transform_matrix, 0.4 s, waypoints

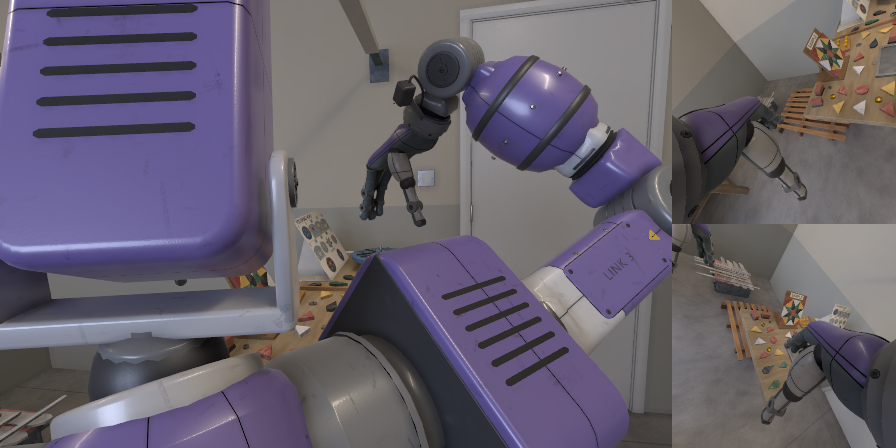R 323 -371 401, 0 0 -100, 100 0 0, 96, tips 15 -12 123, 21 106 124, 4 106 125, -13 107 122. L 478 -79 343, 0 0 -100, -100 0 0, 96, tips 15 12 123, 21 -106 124, 4 -106 125, -13 -107 122. Base. Camera -126 31 480, 82 -55 -15, -56 -83 -5
right matrix: 0.000 1.000 0.000 0.323 1.000 0.000 0.000 -0.371 0.000 0.000 -1.000 0.401; gripper: 0.096; thumb: 0.015 -0.012 0.123; index: 0.021 0.106 0.124; middle: 0.004 0.106 0.125; ring: -0.013 0.107 0.122
left matrix: 0.000 -1.000 0.000 0.478 -1.000 0.000 -0.001 -0.079 0.001 0.000 -1.000 0.343; gripper: 0.096; thumb: 0.015 0.012 0.123; index: 0.021 -0.106 0.124; middle: 0.004 -0.106 0.125; ring: -0.013 -0.107 0.122
base: 0.000 0.000 0.000

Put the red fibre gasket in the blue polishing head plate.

right matrix: 0.000 1.000 0.000 0.324 1.000 0.000 0.000 -0.371 0.000 0.000 -1.000 0.402
left matrix: 0.000 -1.000 0.000 0.479 -1.000 0.000 -0.001 -0.078 0.001 0.000 -1.000 0.343
base: 0.003 -0.058 0.002
